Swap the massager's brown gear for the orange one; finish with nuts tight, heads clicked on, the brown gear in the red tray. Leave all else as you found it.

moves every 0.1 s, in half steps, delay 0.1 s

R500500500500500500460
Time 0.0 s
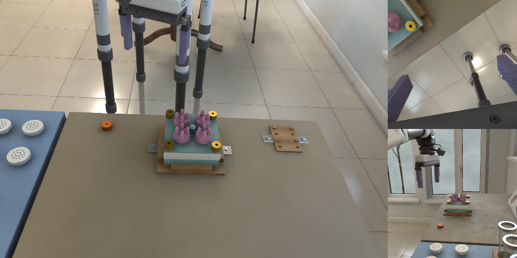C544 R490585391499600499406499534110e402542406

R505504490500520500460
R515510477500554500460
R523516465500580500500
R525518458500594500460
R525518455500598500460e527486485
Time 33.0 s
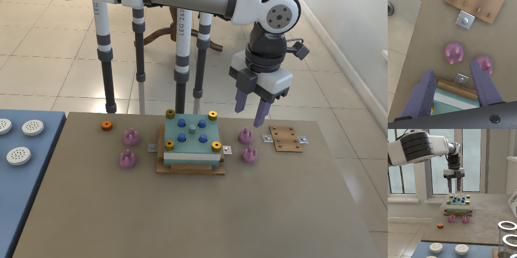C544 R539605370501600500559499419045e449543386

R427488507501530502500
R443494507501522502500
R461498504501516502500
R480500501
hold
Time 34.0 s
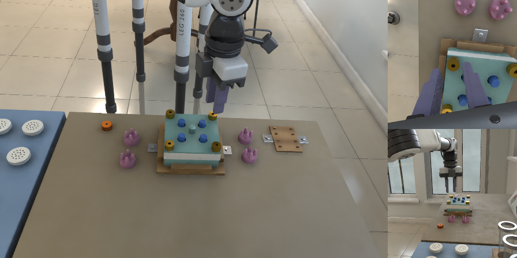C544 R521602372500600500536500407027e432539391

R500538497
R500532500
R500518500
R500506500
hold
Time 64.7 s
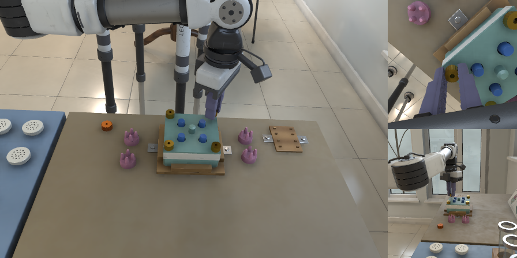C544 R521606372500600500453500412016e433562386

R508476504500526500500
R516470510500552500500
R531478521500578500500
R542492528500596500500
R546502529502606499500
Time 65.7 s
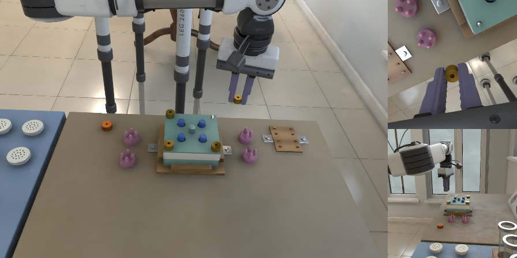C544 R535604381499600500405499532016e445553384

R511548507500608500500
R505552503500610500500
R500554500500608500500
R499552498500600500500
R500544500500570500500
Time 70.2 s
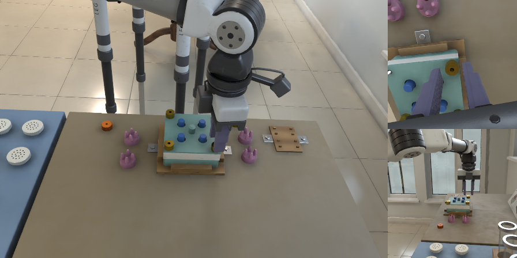C544 R522606349501600500513500401027e440539389

R500518500
R500506500
hold
R500500500500500500484
hold
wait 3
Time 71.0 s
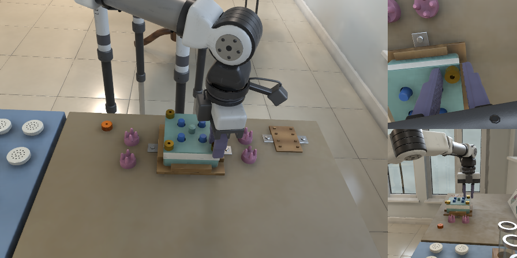C544 R522609349500600500514500401027e440541388

hold
hold
hold
R500500500500452500500
R500500500500402500500
R500500500500378500500
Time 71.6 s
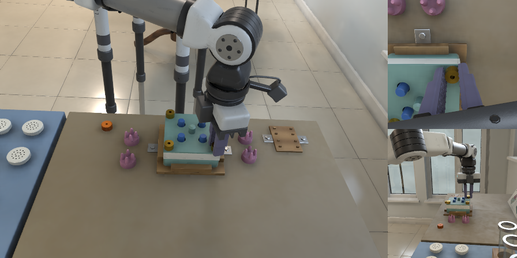C544 R522609350500600500535500406017e440541388

R499500498499378498500
R499500498499376498500
R499500498499376498500
R499500498499376498500
R500500497497378497500
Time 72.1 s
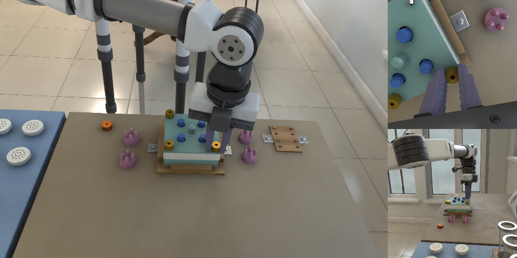C544 R522609350499600501599501489016e440547386

R500500497497378497500
R500500497497376497500
R500500497499376498500
R502500499499376498500
R502500499500378497500
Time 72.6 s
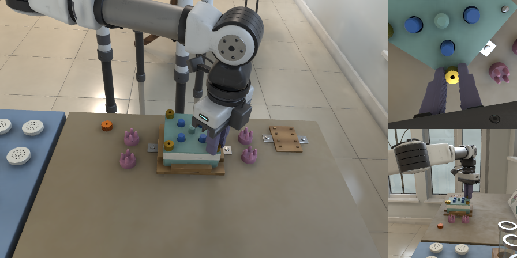C544 R522609350499600500555500584016e439551386

R502500499500378497500
R502500499500376497500
R502502499500376497500
R500502500500376497500
R500500500500376497500
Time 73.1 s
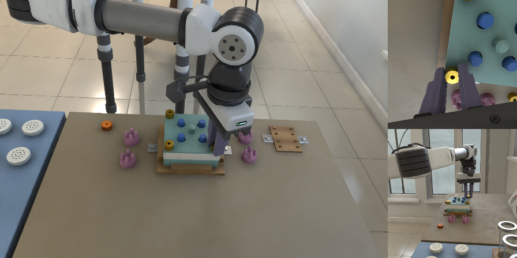C544 R522609349499600500450500587016e439555385

R500502500499376498500
R500502500499378498500
R500502500499378498500
R500502500499376498500
R498502501499376498500
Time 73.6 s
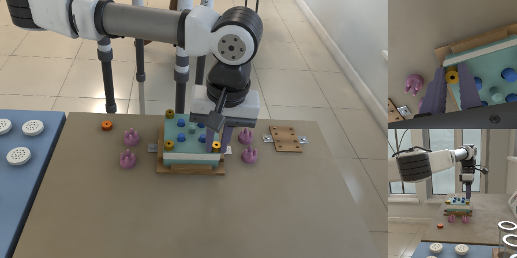C544 R522609349500600500400500495016e439558385

R498502501500384500510
R498502501500414500508
R498502501500450500500
R498502501500478500500
hold
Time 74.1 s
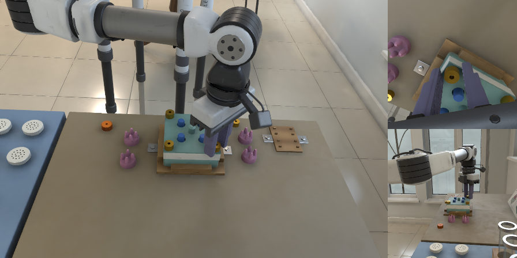C544 R522609349500600500431500428026e439559384

hold
hold
hold
R500500500500550500500
R500500500500598500500e500500500
R500500500501622502500
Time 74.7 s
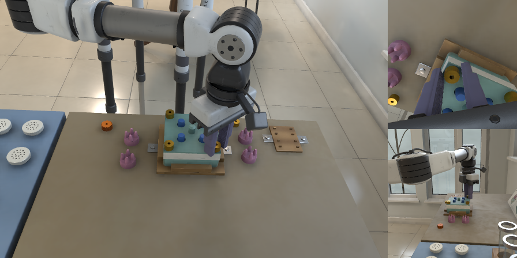C544 R522609349500600499417500444024e439559385

R500500500503624500500
R500500500501626502500
R499500498500624500500
R500500500500624500500
R500500500500624500500
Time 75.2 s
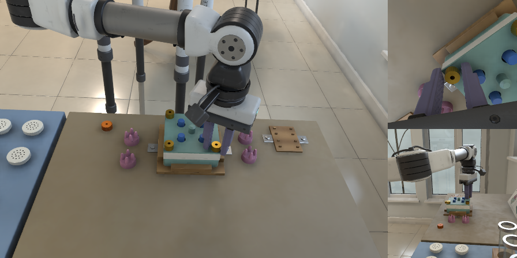C544 R522609349500600500413500549024e439557385

R500498500501624502500
R500498500501624502500e503492500
R500500500500624500500
R501502502500624500500
R500500500500624500500
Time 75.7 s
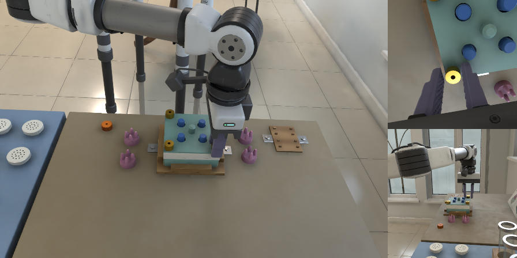C544 R522609349500600500505500600024e439555385

R500500500501624502500
R500498500501624502500
R502498499500624500500
R500500500500624500500
R500500500500624500500
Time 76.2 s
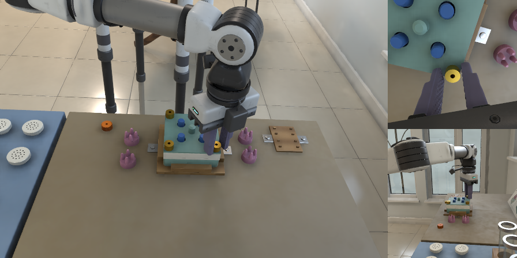C544 R522609349500600500592500540024e439550386

R500500500501624502500e500490503
R500500500501624502500
R501500502502624499500
R500500500500624500500
R499500498501624502500
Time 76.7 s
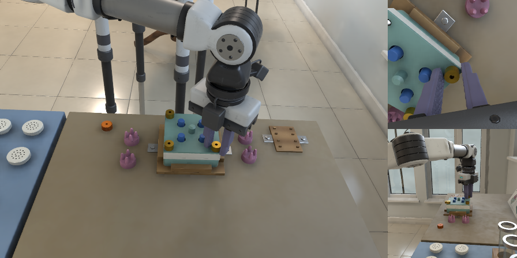C544 R522609350501600500576500435024e439546387

R502498499501618502487
R500500500500586500500
R501500502500550500500
R500500500500522500500
hold
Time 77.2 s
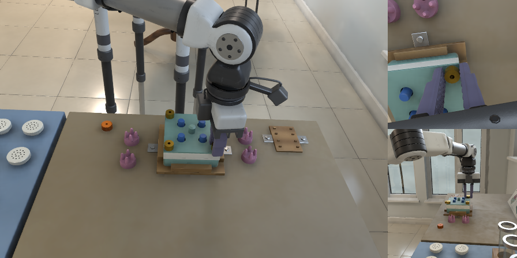C544 R522609350500600500511500401017e440541388

hold
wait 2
R500500500500450500500
R500500500500400500500
R500500500499378498500
R500500500499378498500
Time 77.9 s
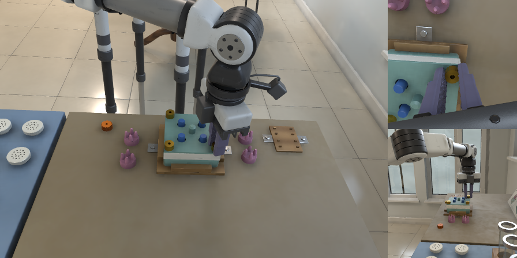C544 R522609349500600500542500409017e440543387

R500500500499376498500
R500500500499376498500
R499500498499376498500
R499500498499376498500
R500500500499376498500
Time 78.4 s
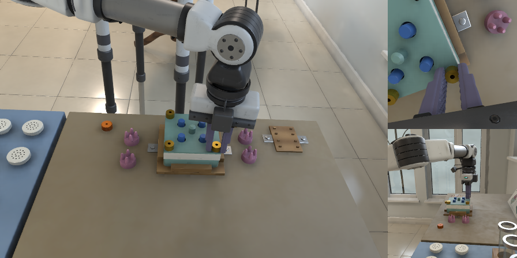C544 R522609350500600500600500497017e439548386

R500500500499376498500
R500500500499374498500
R499500498500374500500
R499500498500376500500
R500500500499376498500
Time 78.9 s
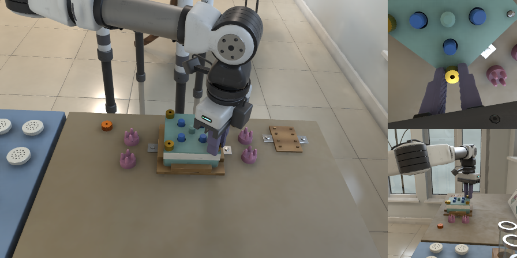C544 R522609349500600500556500583017e439553385

R500500500499376498500
R500500500500376500500
R500500500500376500500
R500500500499376498500
R500500500499376498500
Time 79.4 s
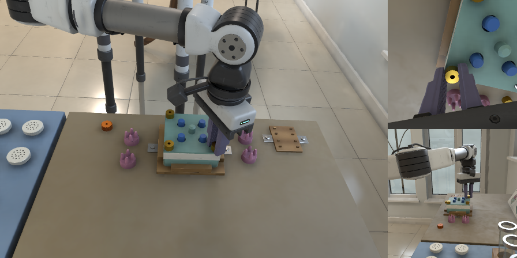C544 R522609349500600500442500581017e439556385

R500500500499376498500
R500500500500376500500
R500500500500376500500
R500500500499376498500
R500500500499382498510
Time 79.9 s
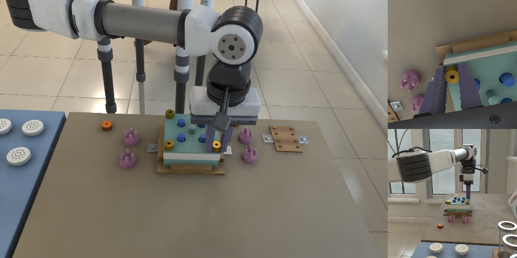C544 R522609349500600500401500484016e439558385

R500500500500412500508
R498500501500448500500
R500500500500478500500
hold
R500500500
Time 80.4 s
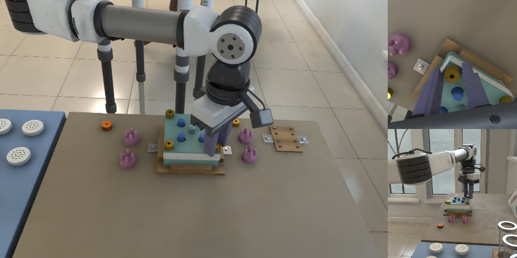C544 R522609349500600499432500427026e439559384

hold
hold
hold
R500500500500550500500
R500500500500600500500e500500500
R500500500501622502500
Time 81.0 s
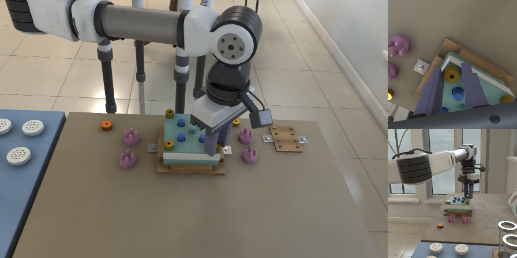C544 R522609349500600500424500435024e439559384

R500502500503622500500
R500500500500624500500
R499500498500626500500
R500498500501624502500
R500500500501624502500
